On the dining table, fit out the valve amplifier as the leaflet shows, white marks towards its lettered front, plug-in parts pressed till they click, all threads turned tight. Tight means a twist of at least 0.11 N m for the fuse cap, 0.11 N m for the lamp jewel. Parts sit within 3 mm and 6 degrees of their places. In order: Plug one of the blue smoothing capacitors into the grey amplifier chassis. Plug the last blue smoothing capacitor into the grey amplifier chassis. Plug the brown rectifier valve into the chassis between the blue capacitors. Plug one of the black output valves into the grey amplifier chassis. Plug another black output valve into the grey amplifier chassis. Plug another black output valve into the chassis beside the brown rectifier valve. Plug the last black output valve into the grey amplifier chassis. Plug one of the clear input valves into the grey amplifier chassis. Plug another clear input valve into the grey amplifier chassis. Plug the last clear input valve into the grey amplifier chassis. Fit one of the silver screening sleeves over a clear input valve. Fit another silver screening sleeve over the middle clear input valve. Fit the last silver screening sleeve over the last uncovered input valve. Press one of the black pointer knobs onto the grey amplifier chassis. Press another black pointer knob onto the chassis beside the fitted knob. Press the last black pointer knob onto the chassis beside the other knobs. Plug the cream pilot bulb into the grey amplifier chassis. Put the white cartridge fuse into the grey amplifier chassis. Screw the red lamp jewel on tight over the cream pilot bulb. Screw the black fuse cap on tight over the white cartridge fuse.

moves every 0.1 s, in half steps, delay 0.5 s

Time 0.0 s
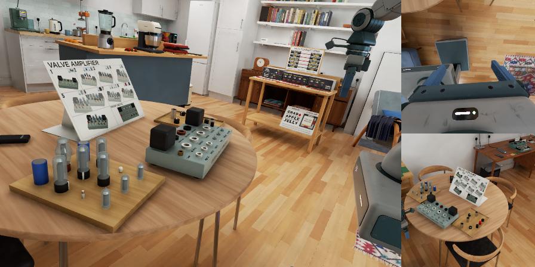C520 R631530461500600500547500588110e655430387

hold
B504500499
B513500495
B526500489
B539499483
B550499479
B558499476
B564499475
B567498472
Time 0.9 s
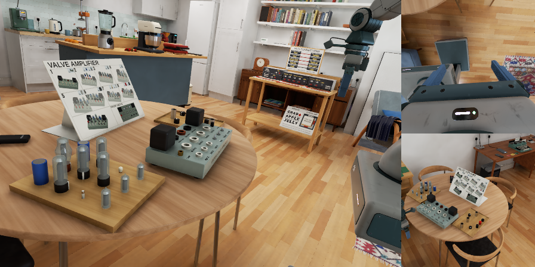C520 R628530463500600500548500588110e651430389

B567498472
B564498475
B557499479
B549499481
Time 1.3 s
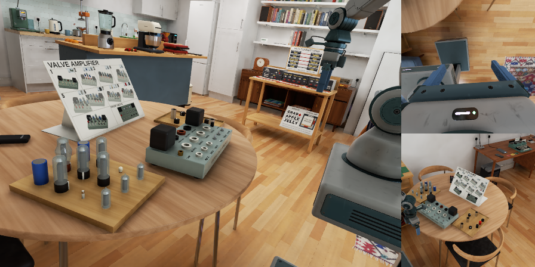C520 R614530477500600500554500584110e632430401

B538499485
B526500489
B512500497
hold
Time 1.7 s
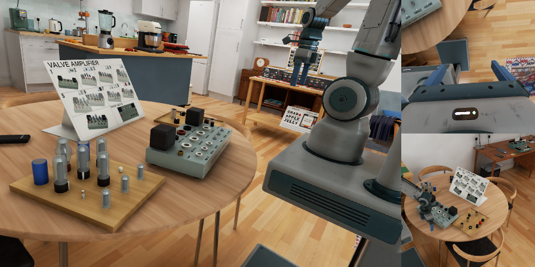C520 R600530492500600500560500580110e616430413

hold
hold
hold
hold
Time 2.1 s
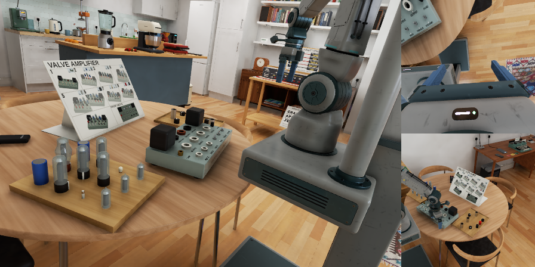C520 R592530501500600500563500578110e603430424

R491502495
R477506487
R456510476
R437516468500502500460
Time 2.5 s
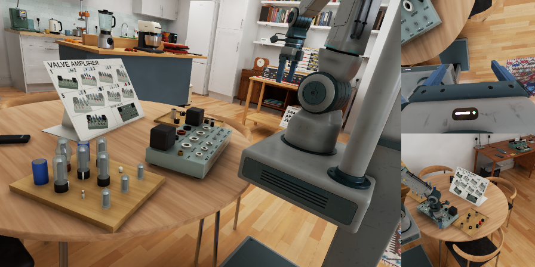C520 R592530501500600500563500578110e602430424

R411522463500502500460
R392526462500502500460
R382528455500502500474
R383528447498504501500
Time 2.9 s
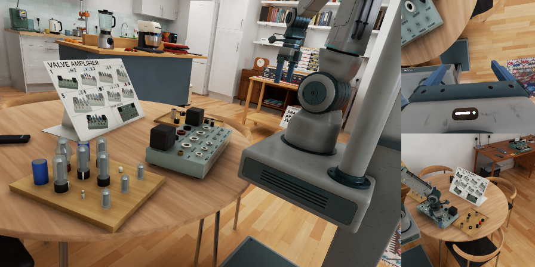C520 R589531499500600500563500578110e603430423

R388526435498504501500
R393528428498504501500
R393528428501504502500
R392528430
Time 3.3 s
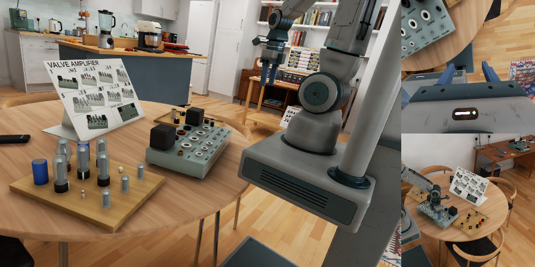C520 R570536492501600501564499577051e601430423

R387528433500504503500
R385528437498504501500
R385530440498504501500
R385530440498504501500
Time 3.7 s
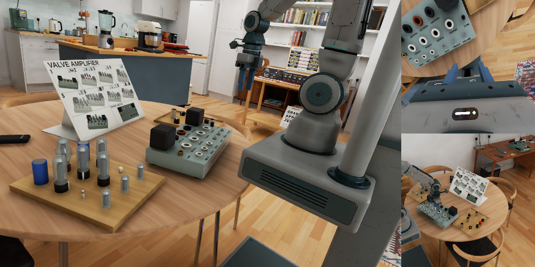C520 R547541479501600500566499575048e595430426

R385528440500506503500
R384528439
R385528440500504500500
R385530440500504500500
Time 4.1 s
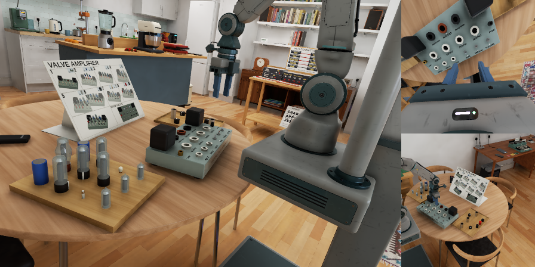C520 R521548463501600500568499573048e579432432

R383530441498506501500
R385530440500504503500
R385528440500504503500
R385528440
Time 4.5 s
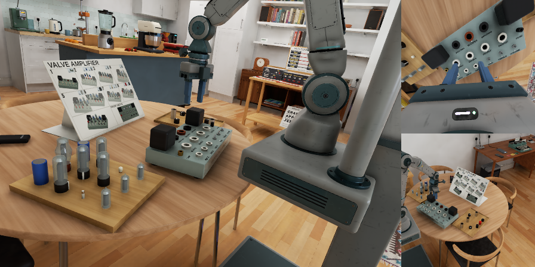C520 R500553452500600500570500571048e566435434

R383528441501504502500
R385530440500504500500
R385532440
R387534443500502503500
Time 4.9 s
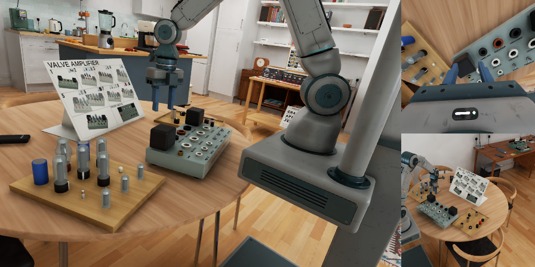C520 R477559440501600500573500569048e547444433

R395538447500502503500
R408540453
R426544464501502502500
R449542477
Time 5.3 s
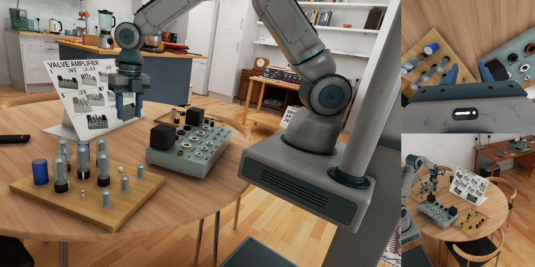C520 R453565427501600500575499567048e529457429

R472534487
R488524497
R496512501
hold
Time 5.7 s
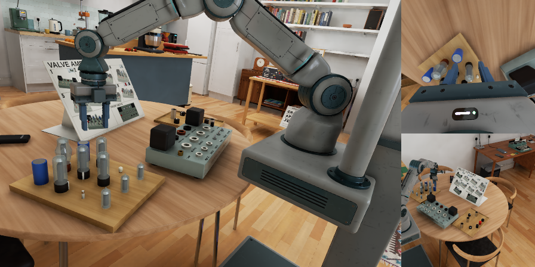C520 R433573416501600500575500566048e514476423

R500500500
hold
hold
R502508499
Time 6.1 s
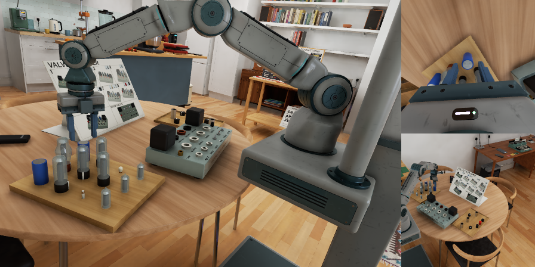C520 R427579414500600500576500565048e508487420

R500516497
R500530497
R500538497
R502534499
R500522500
R500508500
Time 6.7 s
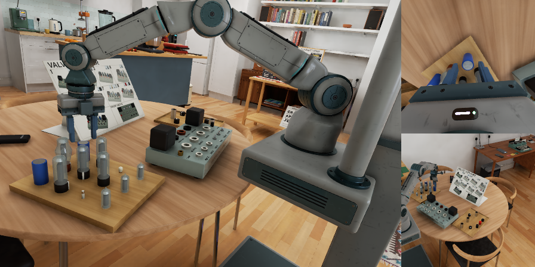C520 R427581413500600500576500565048e508488420

hold
hold
R500500500500500500460
R500500500500500500460
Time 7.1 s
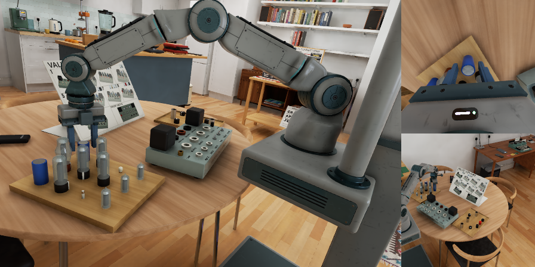C520 R427588413500600500576500565048e506492419

R500500500500500500460
R500500500500500500490
R500500500500500500490
R501500502498500501490
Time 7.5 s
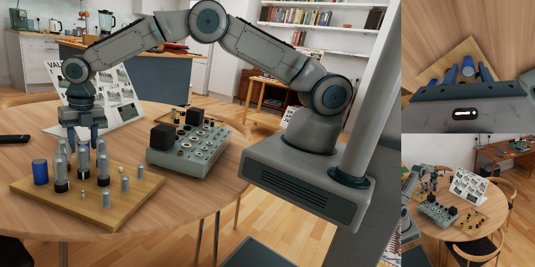C520 R427588413500600500576500565043e506492419

hold
hold
R500500500
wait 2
R500488500
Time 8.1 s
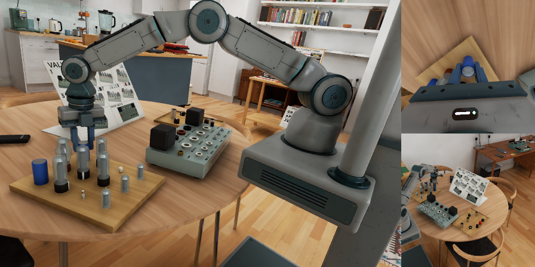C520 R427588413500600500576500565030e506492420

R501474502
R506452508
R518440516500498500500
R542438538500492497500
R568446561500488497500
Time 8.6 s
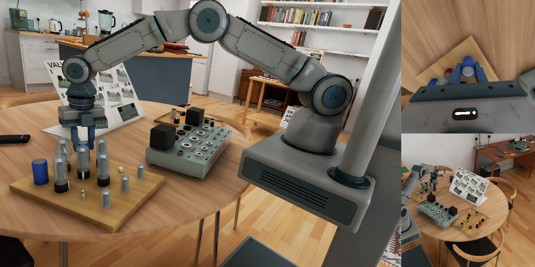C520 R427588413500600500576500565030e507491420

R585458580500484500500
R593468587500482500500
R597476589499478498500
R597478589499478498500
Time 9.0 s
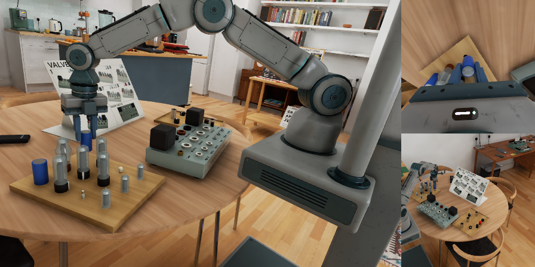C520 R430578415499600500575501566030e509485421

R597480589500476500500
R597480589502476499500
R597480589500476497500
R597480589499478498500
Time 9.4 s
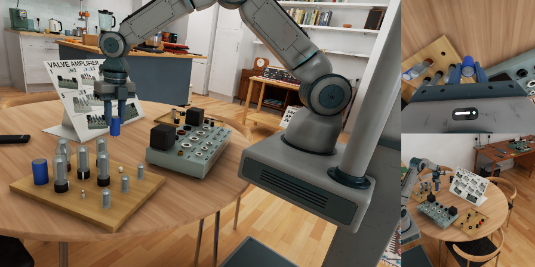C520 R450570434500600500565500576030e524463432

R597482589500478500500
R596486587500480500500
R590492582502484499500
R582502576500486497500
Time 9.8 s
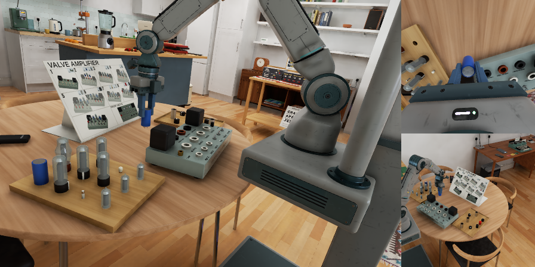C520 R467567450500600500553500585030e534454440

R565516558500490497500
R546528543500494500500
R526530523
R511524511
